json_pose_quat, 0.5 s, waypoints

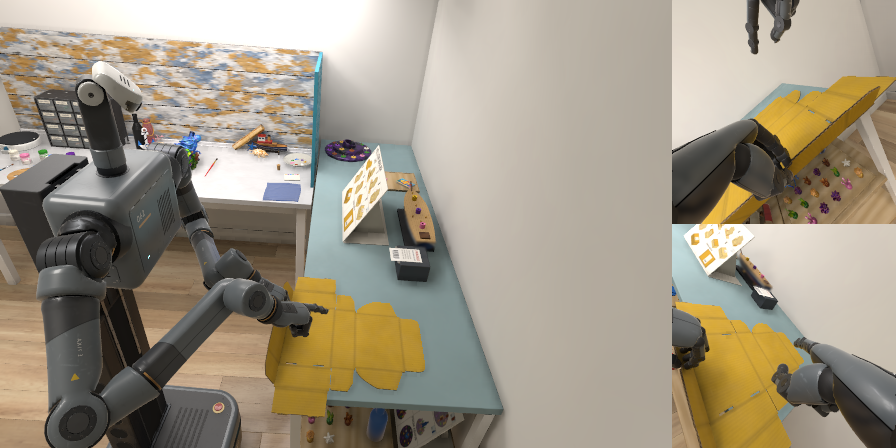R 488 -121 1037, 5 3 -100, 87 49 6, 4, tips 39 71 102, 33 142 97, 6 41 65, -13 38 60. L 414 36 911, 16 -3 -99, -98 12 -16, 0, tips 17 -43 122, 25 -58 123, 6 -57 124, -13 -54 120. Base. Camera 576 -792 1838, -1 83 -56, 100 5 7
{"right": {"position": [0.488, -0.121, 1.037], "rotation": [0.013, 0.503, 0.864, 0.025], "gripper": 0.004, "thumb": [0.039, 0.071, 0.102], "index": [0.033, 0.142, 0.097], "middle": [0.006, 0.041, 0.065], "ring": [-0.013, 0.038, 0.060]}, "left": {"position": [0.414, 0.036, 0.911], "rotation": [0.050, -0.659, 0.747, -0.065], "gripper": 0.000, "thumb": [0.017, -0.043, 0.122], "index": [0.025, -0.058, 0.123], "middle": [0.006, -0.057, 0.124], "ring": [-0.013, -0.054, 0.120]}, "base": [0.000, 0.000, 0.000]}

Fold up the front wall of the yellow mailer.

{"right": {"index": [0.034, 0.142, 0.097], "middle": [0.006, 0.040, 0.065], "ring": [-0.013, 0.037, 0.060]}, "left": {"position": [0.412, 0.037, 0.908], "rotation": [0.050, -0.657, 0.750, -0.061], "thumb": [0.022, -0.071, 0.106], "index": [0.023, -0.041, 0.116], "middle": [0.006, -0.048, 0.119], "ring": [-0.013, -0.050, 0.119]}}
